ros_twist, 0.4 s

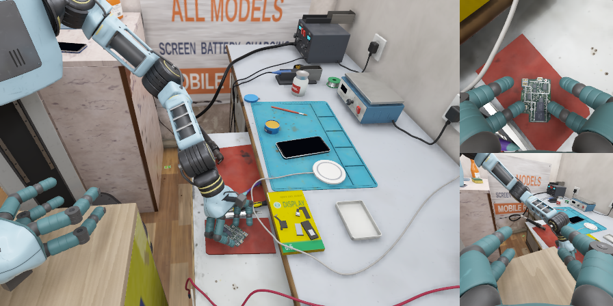R 492 -59 286, -30 93 -21, 93 33 13, 66, tips 19 -41 131, 19 42 131, -19 41 131, -19 -41 131. L 636 193 18, 55 1 -83, 1 -100 0, 56, tips 19 37 119, 19 -36 119, -19 -23 116, -19 23 116. Camera 835 -124 637, -43 59 -68, 78 62 4

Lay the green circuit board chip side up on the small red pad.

right_twist: {linear: {x: 0.001, y: 0.000, z: 0.000}, angular: {x: 0.00, y: 0.00, z: 0.00}}
right_gripper: {position: 0.066}
right_thumb: {thumb_x: 0.000, thumb_y: 0.000, thumb_z: 0.000}
right_index: {index_x: 0.000, index_y: 0.000, index_z: 0.000}
right_middle: {middle_x: 0.000, middle_y: 0.000, middle_z: 0.000}
right_ring: {ring_x: 0.000, ring_y: 0.000, ring_z: 0.000}
left_twist: {linear: {x: 0.001, y: 0.000, z: -0.001}, angular: {x: 0.00, y: 0.00, z: 0.00}}
left_gripper: {position: 0.060}
left_thumb: {thumb_x: 0.000, thumb_y: 0.000, thumb_z: 0.000}
left_index: {index_x: 0.000, index_y: 0.000, index_z: 0.000}
left_middle: {middle_x: 0.000, middle_y: -0.045, middle_z: 0.017}
left_ring: {ring_x: 0.000, ring_y: 0.051, ring_z: 0.017}
